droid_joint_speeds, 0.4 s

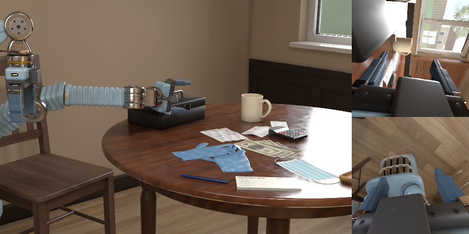R joints -22 9 2 71 -20 108 19, 424 -203 172, 0 0 -100, 0 -100 0, 94. L joints -31 62 -60 46 -52 41 168, 810 313 120, 66 74 -12, 17 0 99, 86. Torso joints 254. Camera 907 -1583 508, -6 97 -24, 100 7 1

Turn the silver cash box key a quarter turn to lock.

[0.00, 0.00, 0.00, 0.00, 0.00, 0.00, 0.00, 0.00, -0.16, -0.08, 0.05, 0.01, -0.02, 0.16, -0.39, 0.04, 0.000]
